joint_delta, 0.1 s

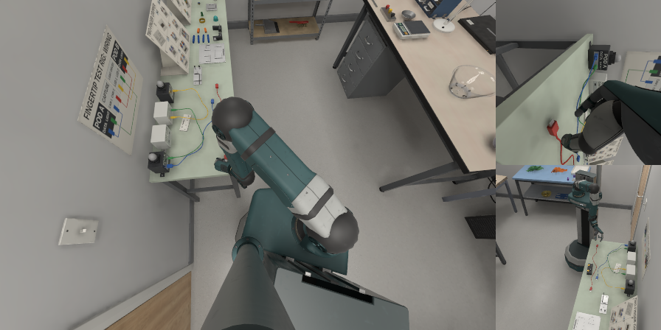R joints -62 64 127 -68 -61, 302 402 57, 70 20 -68, -27 96 0, 22, tips 15 21 124, 15 73 126, 7 43 74. Torso joints 788. Base. Camera -6 188 894, 35 10 -93, 27 -96 0

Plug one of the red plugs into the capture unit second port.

R507502505492499499t500500500i501500500m500500500 B500500500
